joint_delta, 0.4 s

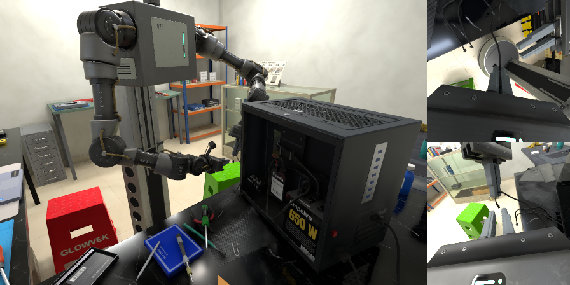R joints 0 14 -40 86 -38 1 0, 333 64 880, 22 94 -28, 98 -22 1, 14. L joints 56 37 -97 105 -53 -12 92, 349 142 890, -18 -39 -91, -79 -49 37, 3. Torso joints 928. Base. Camera 730 -763 1321, -45 82 -36, 88 47 -2

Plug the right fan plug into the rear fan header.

R529464474455497482490500 L499503500501501503496497 B500500500
